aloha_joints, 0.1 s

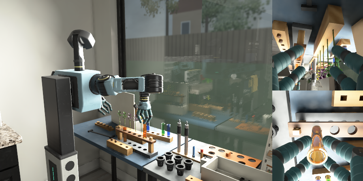R joints 109 73 -120 132 86 -78 -33, 354 -255 226, -1 0 -100, -1 100 0, 14, tips 19 -15 131, 19 15 131, -19 15 131, -19 -16 131. L joints 83 83 -109 126 -71 38 37, 383 179 201, 16 -65 -74, 97 23 0, 39, tips 19 28 131, 19 -28 131, -19 -27 131, -19 27 131. Torso joints 804. Base. Camera -636 -1184 673, 69 70 -18, 71 -71 -2
[1.449, 1.451, -1.894, 2.190, -1.245, 0.655, 0.649, 0.35, 0.019, 0.028, 0.131, 0.019, -0.028, 0.131, -0.019, -0.027, 0.131, -0.019, 0.027, 0.131, 1.909, 1.282, -2.096, 2.309, 1.510, -1.361, -0.568, 0.13, 0.019, -0.015, 0.131, 0.019, 0.015, 0.131, -0.019, 0.015, 0.131, -0.019, -0.016, 0.131, 0.804, 0.000, 0.000, 0.000]

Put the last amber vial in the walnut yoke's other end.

[1.449, 1.452, -1.894, 2.191, -1.245, 0.655, 0.649, 0.35, 0.019, 0.027, 0.132, 0.019, -0.027, 0.131, -0.019, -0.027, 0.131, -0.019, 0.027, 0.131, 1.909, 1.281, -2.095, 2.309, 1.511, -1.362, -0.568, 0.04, 0.019, -0.010, 0.131, 0.019, 0.010, 0.131, -0.019, 0.010, 0.131, -0.019, -0.010, 0.131, 0.804, 0.000, 0.000, 0.000]
